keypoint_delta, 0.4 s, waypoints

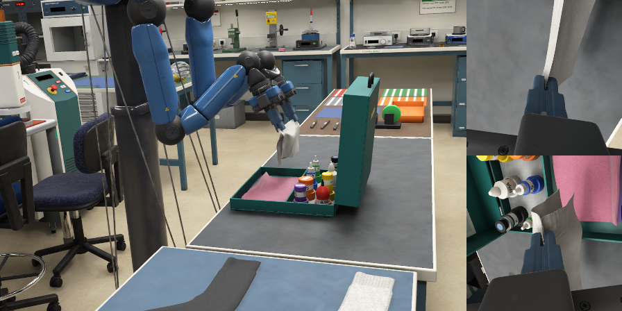R 124 387 1642, 39 90 -21, -86 44 25, 2. L 185 404 1825, 40 89 -20, -86 44 25, 2. Base. Camera 586, -2 28 96, 100 6 0

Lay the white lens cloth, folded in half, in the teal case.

R501500501496502500504498498 L501500501504499499496503502 B476464487
